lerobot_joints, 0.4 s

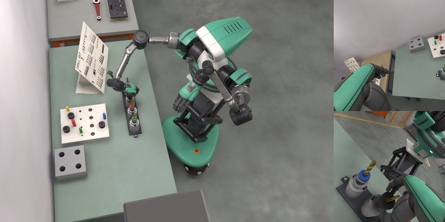R joints 103 42 -112 72 -54 105 41, 455 -263 141, 0 1 -100, -97 24 0, 51, tips 15 14 124, 24 80 125, 6 80 125, -10 40 66, -21 39 60. L joints 119 37 -58 92 81 -115 50, 438 153 540, 0 0 -100, -100 0 0, 96, tips 15 12 123, 21 -106 124, 4 -106 125, -13 -107 122, -28 -104 102. Torso joints 314. Base. Camera 1145 668 1834, -40 -34 -85, -74 67 8
{"right_j1.pos": 102.9, "right_j2.pos": 42.0, "right_j3.pos": -112.5, "right_j4.pos": 72.0, "right_j5.pos": -53.5, "right_j6.pos": 105.1, "right_j7.pos": 41.4, "right_grip.pos": 53, "right_thumb_x.pos": 14.9, "right_thumb_y.pos": 14.1, "right_thumb_z.pos": 124.0, "right_index_x.pos": 24.0, "right_index_y.pos": 79.7, "right_index_z.pos": 125.3, "right_middle_x.pos": 6.2, "right_middle_y.pos": 79.8, "right_middle_z.pos": 125.3, "right_ring_x.pos": -9.6, "right_ring_y.pos": 40.5, "right_ring_z.pos": 66.3, "right_little_x.pos": -21.1, "right_little_y.pos": 38.8, "right_little_z.pos": 59.8, "left_j1.pos": 119.2, "left_j2.pos": 37.5, "left_j3.pos": -57.9, "left_j4.pos": 92.0, "left_j5.pos": 81.1, "left_j6.pos": -115.1, "left_j7.pos": 50.0, "left_grip.pos": 100, "left_thumb_x.pos": 15.0, "left_thumb_y.pos": 12.0, "left_thumb_z.pos": 123.1, "left_index_x.pos": 21.1, "left_index_y.pos": -105.7, "left_index_z.pos": 124.2, "left_middle_x.pos": 4.0, "left_middle_y.pos": -106.2, "left_middle_z.pos": 125.3, "left_ring_x.pos": -12.5, "left_ring_y.pos": -106.9, "left_ring_z.pos": 121.5, "left_little_x.pos": -28.1, "left_little_y.pos": -104.4, "left_little_z.pos": 102.2, "t1.pos": 313.8, "forward.pos": 0.0, "left.pos": 0.0, "turn_left.pos": 0.0}

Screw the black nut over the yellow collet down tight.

{"right_j1.pos": 109.1, "right_j2.pos": 36.7, "right_j3.pos": -119.0, "right_j4.pos": 83.7, "right_j5.pos": -72.4, "right_j6.pos": 109.3, "right_j7.pos": 4.2, "right_grip.pos": 52, "right_thumb_x.pos": 14.9, "right_thumb_y.pos": 14.1, "right_thumb_z.pos": 124.0, "right_index_x.pos": 24.0, "right_index_y.pos": 79.2, "right_index_z.pos": 125.3, "right_middle_x.pos": 6.2, "right_middle_y.pos": 79.5, "right_middle_z.pos": 125.2, "right_ring_x.pos": -9.7, "right_ring_y.pos": 40.6, "right_ring_z.pos": 65.5, "right_little_x.pos": -20.8, "right_little_y.pos": 38.7, "right_little_z.pos": 59.8, "left_j1.pos": 119.4, "left_j2.pos": 37.3, "left_j3.pos": -57.9, "left_j4.pos": 91.7, "left_j5.pos": 81.1, "left_j6.pos": -115.2, "left_j7.pos": 49.9, "left_grip.pos": 100, "left_thumb_x.pos": 15.0, "left_thumb_y.pos": 12.0, "left_thumb_z.pos": 123.1, "left_index_x.pos": 21.1, "left_index_y.pos": -105.7, "left_index_z.pos": 124.2, "left_middle_x.pos": 4.0, "left_middle_y.pos": -106.2, "left_middle_z.pos": 125.3, "left_ring_x.pos": -12.5, "left_ring_y.pos": -106.9, "left_ring_z.pos": 121.5, "left_little_x.pos": -28.1, "left_little_y.pos": -104.4, "left_little_z.pos": 102.2, "t1.pos": 312.0, "forward.pos": -0.1, "left.pos": 0.2, "turn_left.pos": 0.0}
